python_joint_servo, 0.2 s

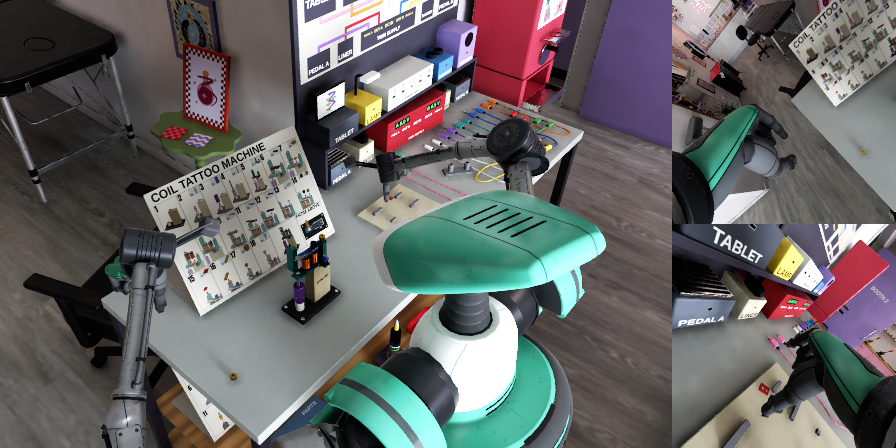R joints -52 126 28 86 51 -63 110, 575 -539 960, 14 -27 -95, 44 -85 31, 70, tips 15 -11 123, 16 104 124, 7 43 74, -10 40 66, -21 39 60. L joints 113 70 -75 112 88 -86 33, 472 257 1199, -1 0 -100, -98 18 1, 17, tips 15 -25 124, 15 -69 126, 7 -44 74, -10 -40 66, -21 -39 59. Torso joints 275. Base. Camera -223 566 1950, 51 -56 -65, -74 -67 0
right.servo_j([-0.905, 2.199, 0.482, 1.499, 0.896, -1.103, 1.926])
right.gripper.move(0.070)
right.move_thumb(0.015, -0.011, 0.123)
right.move_index(0.016, 0.104, 0.124)
right.move_middle(0.007, 0.043, 0.074)
right.move_ring(-0.010, 0.040, 0.066)
right.move_little(-0.021, 0.039, 0.060)
left.servo_j([1.977, 1.216, -1.317, 1.952, 1.531, -1.500, 0.574])
left.gripper.move(0.017)
left.move_thumb(0.015, -0.025, 0.124)
left.move_index(0.015, -0.069, 0.126)
left.move_middle(0.007, -0.044, 0.074)
left.move_ring(-0.010, -0.040, 0.066)
left.move_little(-0.021, -0.039, 0.059)
torso.move(0.275)
base.move(0.000, 0.000, 0.000)

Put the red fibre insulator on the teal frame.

right.servo_j([-0.905, 2.197, 0.489, 1.492, 0.921, -1.102, 1.913])
right.gripper.move(0.063)
right.move_thumb(0.014, -0.004, 0.124)
right.move_index(0.015, 0.098, 0.125)
right.move_middle(0.006, 0.043, 0.074)
right.move_ring(-0.010, 0.040, 0.065)
right.move_little(-0.021, 0.040, 0.059)
left.move_middle(0.006, -0.044, 0.074)
